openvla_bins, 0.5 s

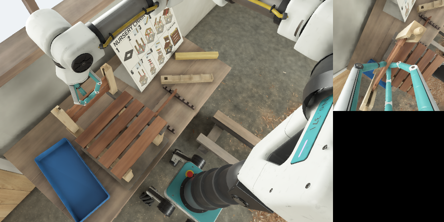R -259 -46 717, -8 40 92, 79 58 -18, 3, tips 0 -12 199, 3 4 199, -5 4 198. Base. Camera 966, 8 -40 -92

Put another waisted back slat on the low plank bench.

133 107 78 128 128 128 25 128 130 127 126 127 126 131 126 126 128 128 128
